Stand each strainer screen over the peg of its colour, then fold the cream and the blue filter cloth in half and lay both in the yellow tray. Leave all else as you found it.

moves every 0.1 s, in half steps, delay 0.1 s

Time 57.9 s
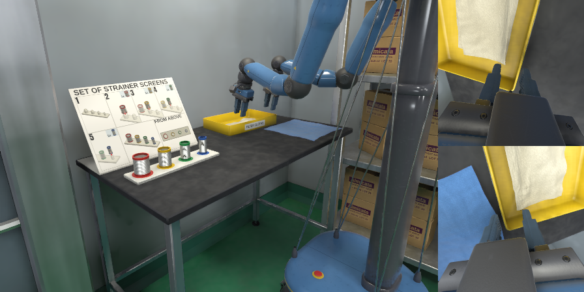C518 R567578644486598516437479575052e643538593 L527578611487598517563521425047e574536531

R585502484496498497500 L602500492496496497500
R585504484496498497500 L602502492495496495500
R585504484497496494500 L602502491495498495500
R583504484497496494500 L602504492496498497500
R583502484496496497500 L602504493496496497500
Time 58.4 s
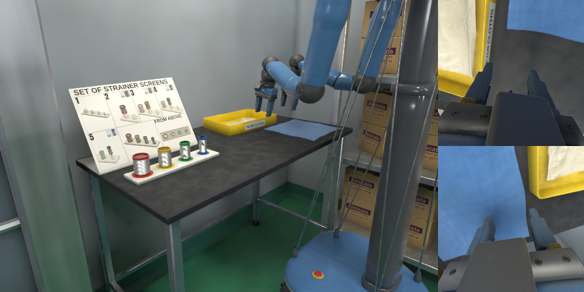C518 R590578639489599512434484573058e659541584 L555578608489599512566516427058e583539525

R585502484496496497500 L602502493496496497500
R585504486496496497500 L602502493497496494500
R581504486498496496500 L598502492497496494500
R573502485498498496500 L590502493498498496500
R555500489498498496500 L568500496498498496500
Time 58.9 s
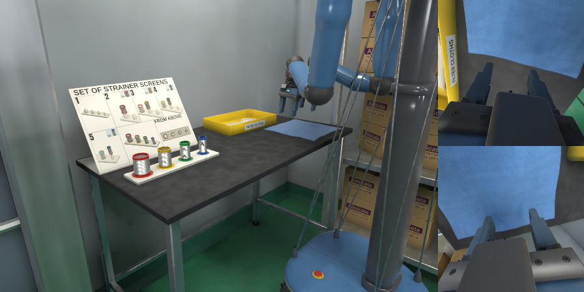C518 R613579635491599508431488571058e672541572 L583579606492599509569512429058e588540523

R534500494 L542500497
R516502498 L518500500
hold
R500500500 L500500500
hold
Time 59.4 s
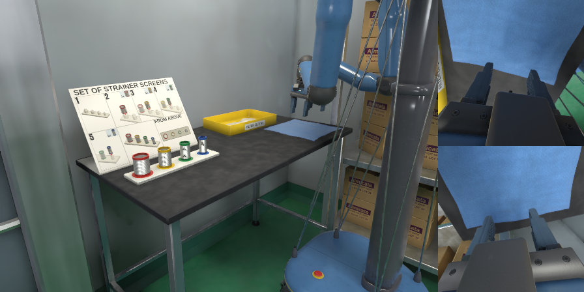C518 R620579634492599507430489571058e673541569 L591579606493599508570511429058e589540524

R498502500 L500502500
R496514502498500498500 L495514505498500498500
R493530507495502495500 L489532509494502497500
R487552512493504493500 L484552514491504493500
R482566516491504491500 L482568518491504491500
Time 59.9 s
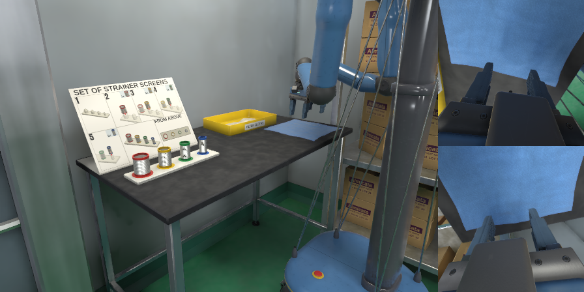C518 R619584634495600505431493572058e671541572 L590584607495600505569507428058e589539526

R486564514491502493500 L484566516493504493500
R491554509496502497500 L489554509495502495500
R496540502498502498500 L494540503
R500532498 L500532500
R502522498 L502522498
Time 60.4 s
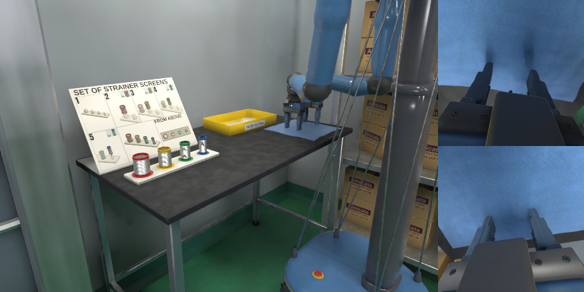C518 R616599637500600499432501573058e667542577 L586599610500600499568499427058e587538530

R502514500502500500486 L500514500500500500486
L498508500
R502506502500500500471 L498506498500500500490
L498506498500500500490
R502506502498500500490 L496506497498500500490
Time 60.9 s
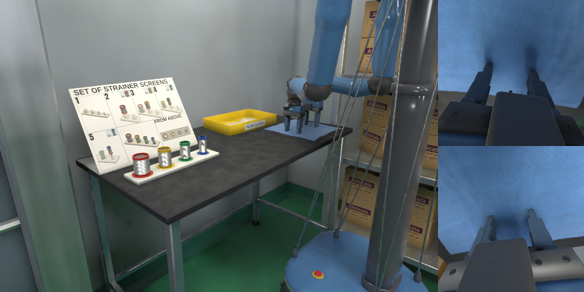C518 R616602637500600500432500573045e668541576 L587602610500600500568500427058e588538530

R502506502500500500490 L496506497498500500490
R502506504500500498490 L496506497500500500490
R502506502500500498490 L498506496500500500490
R502506500500500500490 L498506498498500500490
R502506498500500500490 L500506500498500500490
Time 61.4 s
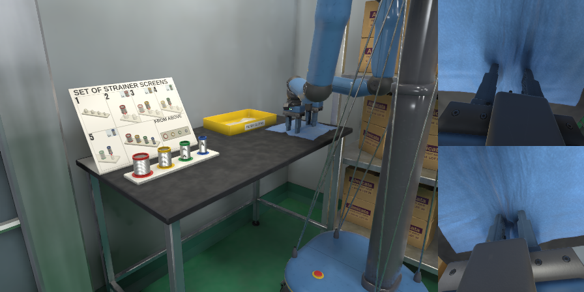C518 R616602638500600500432500573020e667542577 L586602610500600500568500427038e587538530

R502506498500500498490 L500506500498500500490
R500506498500500498491 L500506500500502500490
R500506500498500500495 L500506500500502500490
R500506500498500500495 L500506498498500500490
R500506500500500500495 L500506498500500500490
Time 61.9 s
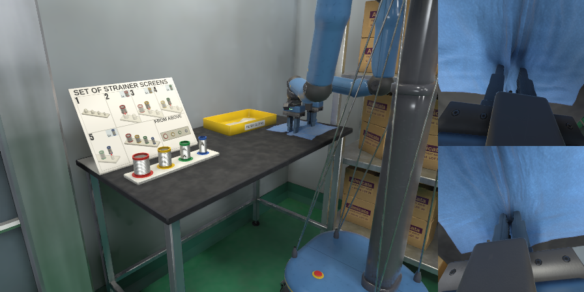C518 R616602637500600500432500573004e667542577 L586602610500600500568500426019e587538530

L498506498500500500491
L498506500498500500493
L498506500498500500495
R500506500500500498495
hold
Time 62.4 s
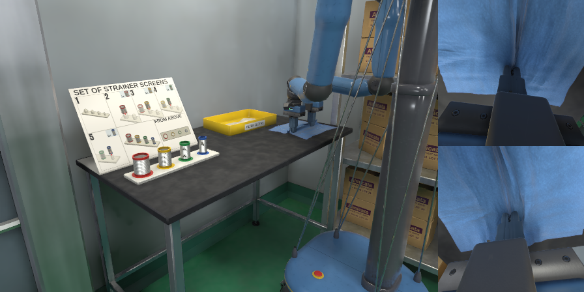C518 R616602637500600500432500573002e667542577 L587602610500600499568499426002e587538531

hold
R500494500500500502500 L498494500502500502500
R500478500502500504500 L498478500504500503500
R496452502507500505500 L496452502507500507500
R495430505511500509500 L495430507509498511500
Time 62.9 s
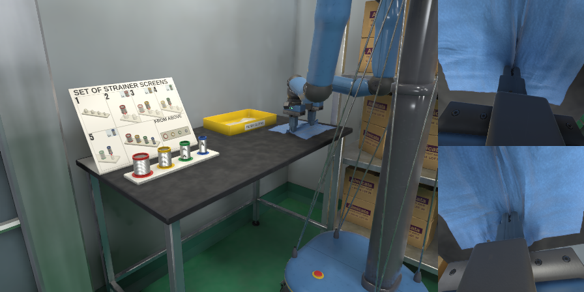C518 R616598637498600502432498573002e669541575 L586599610499600502568502426002e588538528

R486414514516500514500 L488414514514498514500
R477406523519498520500 L478406521519498520500
R469400530521498522500 L471400528523498521500
R464398537523498521500 L468398532523498521500
R460402537523498521500 L462402535523498521500
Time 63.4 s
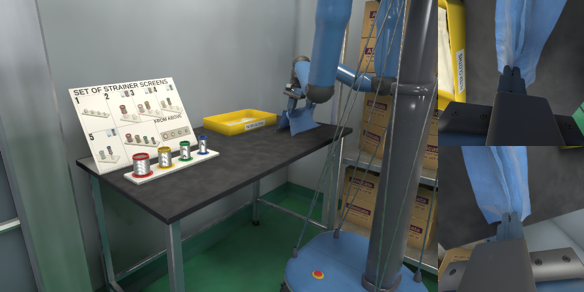C518 R610573643482597518433474570002e669541575 L581573615482597519567526430002e589538528

R454412534523498521500 L456412534521498522500
R437436530518500516500 L439436530516500516500
R421462528511502509500 L419462528509502511500
R406484526505504505500 L403484528505502505500
R398496525502504504500 L395496527504504501500
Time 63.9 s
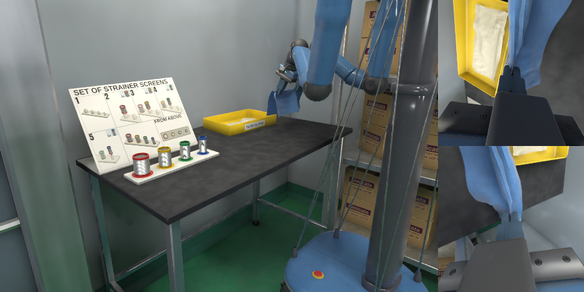C518 R593555652469589533438455564002e659541585 L564555624469589533561545435002e585537534

R396500523502504502500 L390502526502504502500
R398500523502504502500 L392500523502504504500
R400500520502504504500 L394500523
R400500520 L394500523502504502500
R400500522502504502500 L394500525502504502500
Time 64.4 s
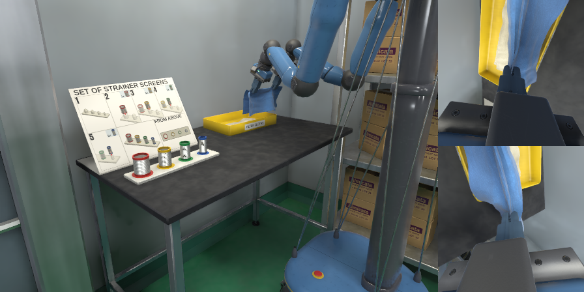C518 R567555657469588535441453566002e644538595 L537555631469588535559547434002e577534539

R400500524502504502500 L394500525502504502500
R402504526502504502500 L397502529
R407508530502504502500 L401508532502502504500
R418518540502502502500 L414518541
R434530550 L429530549
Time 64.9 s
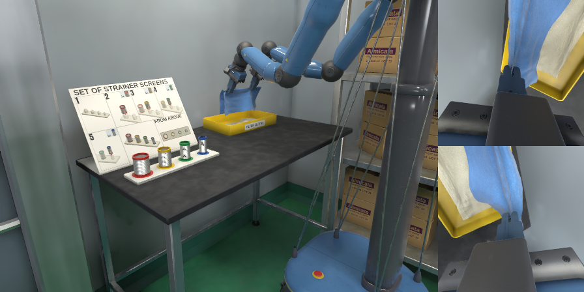C518 R539556664469587537444451567002e623528604 L508556639469587538556549433002e563526549

R454544550 L450540549498502500500
R471552540498502498500 L468550538498500498500
R494556517496502497500 L492556513496500497500
R513558492493500495500 L513556488493500495500
R529556470493500493500 L527552471493500493500
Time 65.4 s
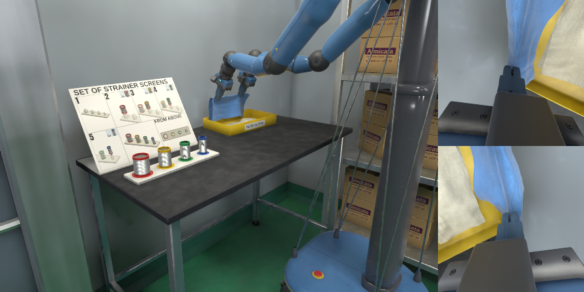C518 R526568674470588536444453568002e612518611 L495568649470588536556547431002e554515559

R538548461491500493500 L535548459493500493500
R541546457491500493500 L539546455491500495500
R539546457493500493500 L537544455491500495500
R539546457493502493500 L537544455491500493500
R539544459491502493500 L537544455491500493500
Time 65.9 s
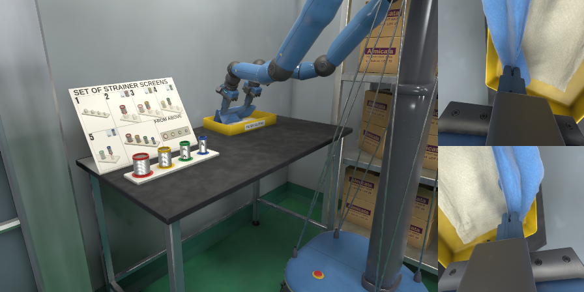C518 R535581664476592529441462571002e618524607 L504582638476592529558538428002e559522553

R539544457491500493500 L535542455493500493500
R537544457493500493500 L535542455493500495500
R537542459493500493500 L535542455491500495500
R536538461493500495520 L533538460491500495520
R527528471496500497500 L523528471494500497500
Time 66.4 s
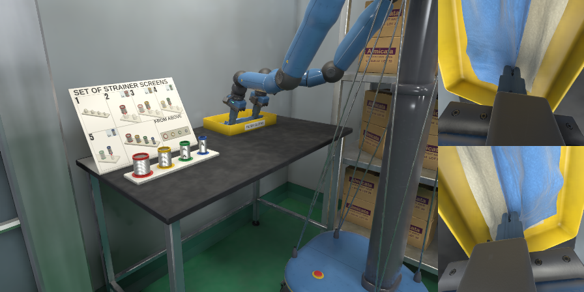C518 R545593652482596522439471574002e626530601 L514594626482596523560529426002e565529544

R518518482498502496500 L514518480
R507510493 L507508491498500498500
hold
R500500500
hold
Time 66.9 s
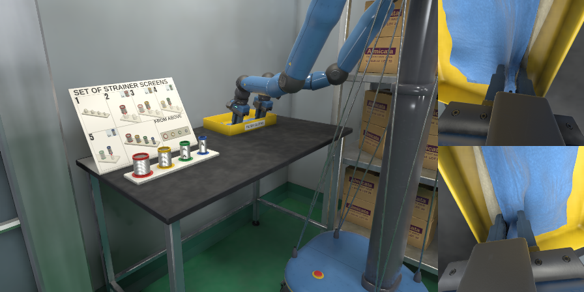C518 R549598647484597520439474575022e629532599 L517598621484597519561525425022e567531541

hold
hold
R502484498 L502484498
R503466496 L503466496
R511444493 L506444487
R525428489498500500538 L507430475500500500538
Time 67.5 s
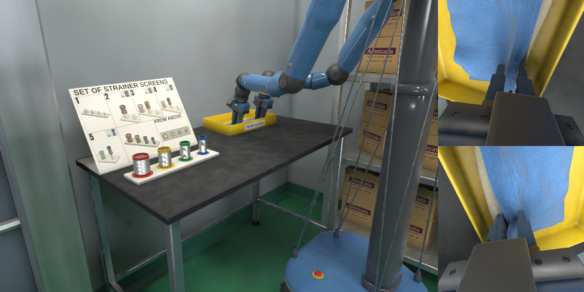C518 R549594647484597520439474575022e630533598 L518595621484597519561525425022e567531540

R546432482498500498500 L508432451500498498500
R568446478498500496500 L509446428498498498500
R584456476 L510456414498500498500
R592464475496500499500 L509462406496500497500
R592468475496500497500 L511468406
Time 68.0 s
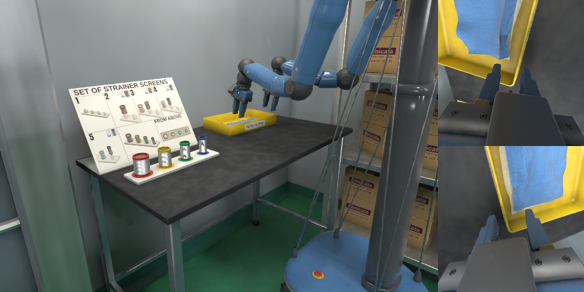C518 R564578642485597519438476575054e641538593 L520578606485597519562524425041e572537529

R586470477496500497500 L509470412498500496500
R567478484 L506478433
R541488489 L503488457
R520496496 L500496480
R504500500500500498500 L499498494498500500500
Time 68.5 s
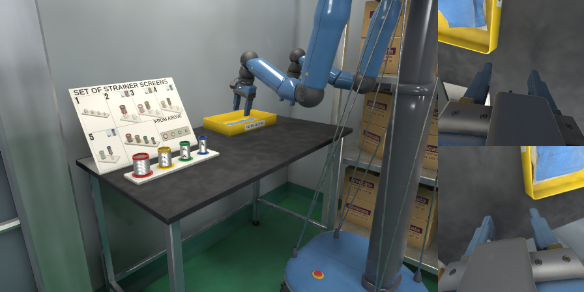C518 R584571637486598516438479575060e655541586 L522571586487598517562522425060e577540517

hold
L500500502
hold
hold
hold
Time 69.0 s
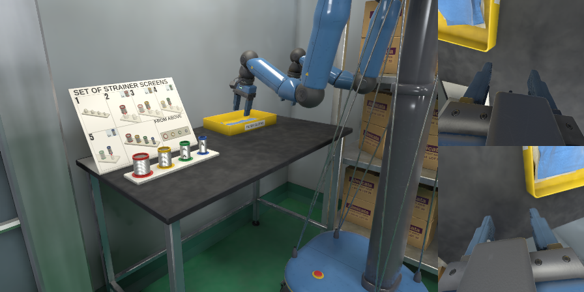C518 R584571637487598516438479575060e655541586 L522571585487598517562521425060e577540517

hold
hold
hold
hold
hold
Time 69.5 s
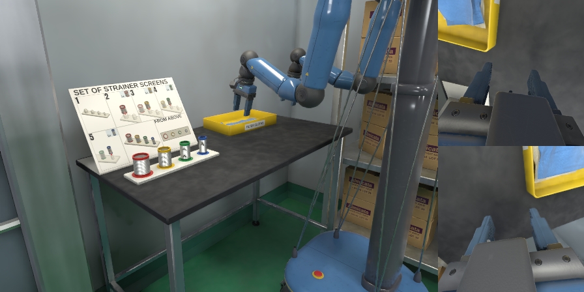C518 R584571637487598516438479575060e655541586 L522571585487598517562521425060e577540517

hold
hold
hold
hold
hold
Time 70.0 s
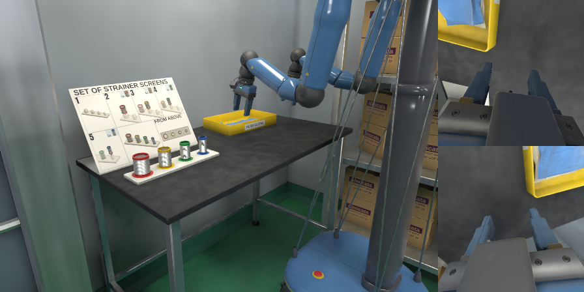C518 R584571637487598516438479575060e655541586 L522571585487598517562521425060e577540517

done
